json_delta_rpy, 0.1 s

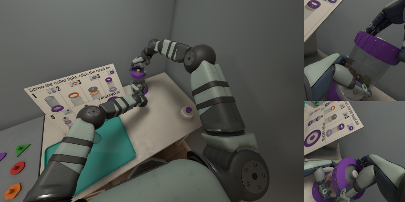R 671 -128 182, -4 9 -100, 66 75 4, 81, tips 13 -15 101, 17 94 102, 3 92 105, -10 90 102. L 670 -127 88, 74 -62 -25, -64 -77 1, 81, tips 13 10 103, 17 -88 104, 3 -87 106, -11 -86 102. Base. Head -20 54. Camera 123 -26 612, 55 -20 -81, -34 -94 0

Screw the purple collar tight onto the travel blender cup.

{"left": {"grip": 0.87}}
